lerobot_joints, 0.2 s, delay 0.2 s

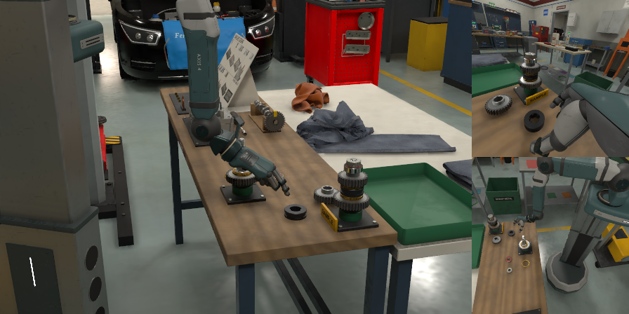R joints 86 84 96 -48 48, 134 -545 88, 47 -30 -83, -54 -84 0, 49, tips 15 3 125, 15 91 126, 6 44 74. Torso joints 974. Base. Camera -1202 -833 698, 90 26 -36, 27 -96 -2
{"j1.pos": 86.0, "j2.pos": 83.6, "j3.pos": 95.8, "j4.pos": -47.7, "j5.pos": 48.0, "grip.pos": 51, "thumb_x.pos": 14.7, "thumb_y.pos": 3.2, "thumb_z.pos": 124.7, "index_x.pos": 14.6, "index_y.pos": 90.8, "index_z.pos": 125.7, "middle_x.pos": 6.0, "middle_y.pos": 43.7, "middle_z.pos": 73.9, "t1.pos": 973.9, "forward.pos": 0.0, "left.pos": 0.0, "turn_left.pos": 0.0}

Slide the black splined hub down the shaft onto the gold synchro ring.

{"j1.pos": 88.1, "j2.pos": 86.1, "j3.pos": 89.0, "j4.pos": -43.6, "j5.pos": 48.2, "grip.pos": 51, "thumb_x.pos": 14.8, "thumb_y.pos": 3.3, "thumb_z.pos": 124.7, "index_x.pos": 14.7, "index_y.pos": 90.7, "index_z.pos": 125.7, "middle_x.pos": 6.1, "middle_y.pos": 43.8, "middle_z.pos": 73.8, "t1.pos": 974.0, "forward.pos": 0.0, "left.pos": 0.0, "turn_left.pos": 0.0}
